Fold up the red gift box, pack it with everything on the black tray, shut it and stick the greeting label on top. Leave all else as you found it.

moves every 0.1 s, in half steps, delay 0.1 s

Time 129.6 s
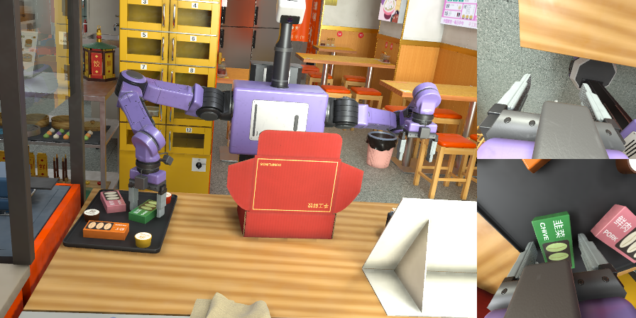C519 R444656582500600500407500536080e416578657 L659621650501600500400501495094e668606723

R500500500500500500468
hold
hold
hold
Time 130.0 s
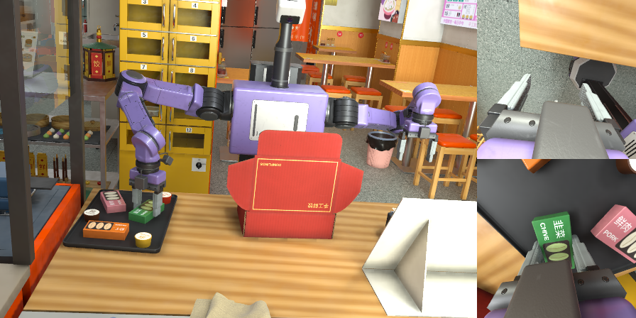C519 R444656582500600500407500536054e416578657 L659621650501600500400501495094e668606723

hold
R500500500500500500493
R500480500500500500504
R500442500
R500426500
R502444502
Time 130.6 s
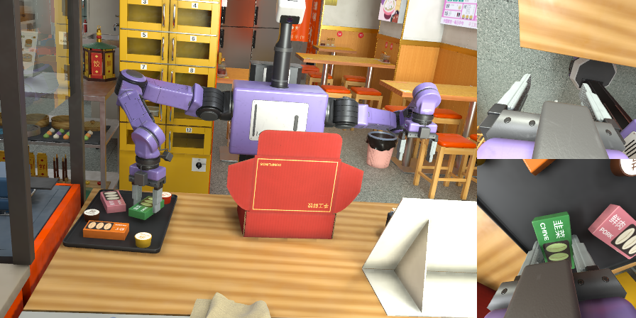C519 R444649582500600500407500536054e416577659 L659621650501600500400501495094e668606723

hold
R500494500
hold
hold
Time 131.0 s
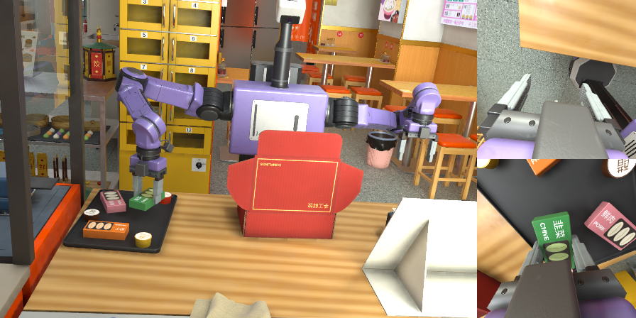C519 R444646582500600500407500536054e416576659 L659621650501600500400501495094e668606723

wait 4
R500500500
R498500500
hold
hold
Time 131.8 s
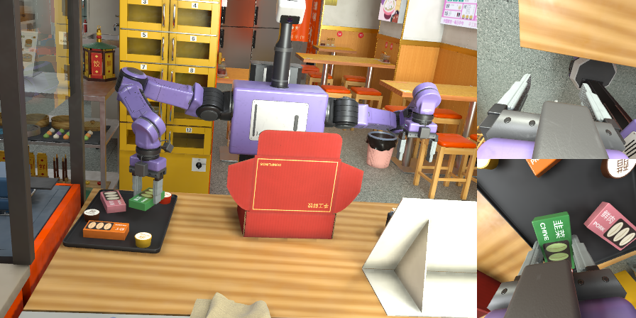C519 R444646582500600500407500536054e416576659 L659621650501600500400501495094e668606723

R500500500
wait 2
R524458500e504490498
R550420502
R585406503500496500500
